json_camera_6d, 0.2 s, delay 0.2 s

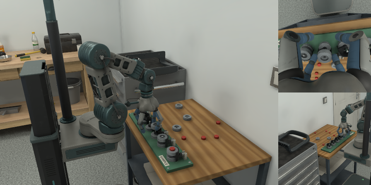R 49 164 1219, 8 92 38, 55 -35 76, 76, tips 0 -52 158, 52 0 157, 0 44 158, -44 0 158. Base. Camera 714, -3 -92 -39
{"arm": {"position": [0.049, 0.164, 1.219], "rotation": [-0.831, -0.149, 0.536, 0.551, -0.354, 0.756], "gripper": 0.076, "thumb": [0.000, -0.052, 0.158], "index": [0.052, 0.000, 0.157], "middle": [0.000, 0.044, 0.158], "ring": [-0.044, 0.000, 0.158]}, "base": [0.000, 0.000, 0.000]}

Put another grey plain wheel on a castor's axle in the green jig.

{"arm": {"position": [0.049, 0.174, 1.223], "rotation": [-0.830, -0.139, 0.540, 0.550, -0.364, 0.752], "gripper": 0.062, "thumb": [0.000, -0.053, 0.157], "index": [0.052, 0.000, 0.157], "middle": [0.000, 0.031, 0.155], "ring": [-0.032, 0.000, 0.155]}, "base": [0.000, 0.000, 0.000]}
